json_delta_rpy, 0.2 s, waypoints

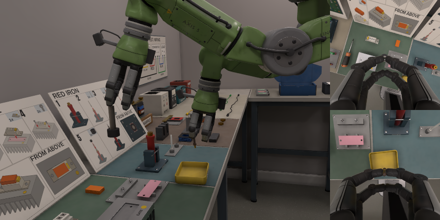R 386 103 117, 20 0 -98, 1 -100 0, 1, tips 18 -9 131, 18 8 131, -18 6 129, -18 -6 129. L 523 312 269, 33 9 -94, 24 -97 0, 1, tips 18 7 147, 18 -9 147, -18 -5 145, -18 5 145. Base. Camera 211 882 382, 33 -92 -21, -95 -32 -6

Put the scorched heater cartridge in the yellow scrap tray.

{"right": {"position": {"x": -5.6, "y": 0.3, "z": -24.6}, "rotation": {"roll": 0.1, "pitch": 2.0, "yaw": 1.5}, "grip": 0.00, "thumb": {"thumb_x": 0.0, "thumb_y": 3.0, "thumb_z": -2.0}, "index": {"index_x": 0.0, "index_y": -5.0, "index_z": -3.0}, "middle": {"middle_x": 0.0, "middle_y": -3.0, "middle_z": -1.0}, "ring": {"ring_x": 0.0, "ring_y": 3.0, "ring_z": -1.0}}, "left": {"position": {"x": -0.1, "y": 0.1, "z": 0.3}, "grip": 0.00, "thumb": {"thumb_x": 0.0, "thumb_y": -14.5, "thumb_z": -6.9}, "index": {"index_x": 0.0, "index_y": 22.1, "index_z": -10.8}, "middle": {"middle_x": 0.0, "middle_y": 18.3, "middle_z": -9.8}, "ring": {"ring_x": 0.0, "ring_y": -18.5, "ring_z": -9.9}}, "base": {"forward": 0.1, "left": 0.1, "turn_left": 0.0}}
